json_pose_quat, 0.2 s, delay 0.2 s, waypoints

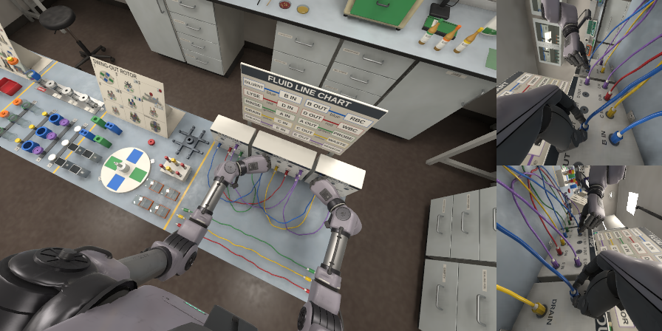R 550 -162 124, 73 3 -69, 17 96 22, 0, tips 11 36 123, 21 56 125, 5 45 63, -12 43 56, -28 40 51. L 546 87 122, 75 -13 -65, -18 90 -39, 0, tips 13 -36 124, 21 -57 125, 5 -45 63, -12 -43 55, -28 -41 51. Base. Camera 210 23 926, 33 15 -93, 42 -91 0
{"right": {"position": [0.550, -0.162, 0.124], "rotation": [0.389, 0.124, 0.910, 0.067], "gripper": 0.000, "thumb": [0.011, 0.036, 0.123], "index": [0.021, 0.056, 0.125], "middle": [0.005, 0.045, 0.063], "ring": [-0.012, 0.043, 0.056], "little": [-0.028, 0.040, 0.051]}, "left": {"position": [0.546, 0.087, 0.122], "rotation": [0.391, -0.165, 0.894, -0.145], "gripper": 0.000, "thumb": [0.013, -0.036, 0.124], "index": [0.021, -0.057, 0.125], "middle": [0.005, -0.045, 0.063], "ring": [-0.012, -0.043, 0.055], "little": [-0.028, -0.041, 0.051]}, "base": [0.000, 0.000, 0.000]}

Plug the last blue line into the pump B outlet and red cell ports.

{"right": {"position": [0.564, -0.160, 0.129], "rotation": [0.397, 0.123, 0.907, 0.070], "gripper": 0.001, "thumb": [0.020, 0.063, 0.111], "index": [0.019, 0.031, 0.110], "ring": [-0.012, 0.042, 0.056], "little": [-0.027, 0.039, 0.052]}, "left": {"position": [0.562, 0.085, 0.128], "rotation": [0.397, -0.159, 0.892, -0.147], "thumb": [0.021, -0.066, 0.109], "index": [0.019, -0.029, 0.110]}}
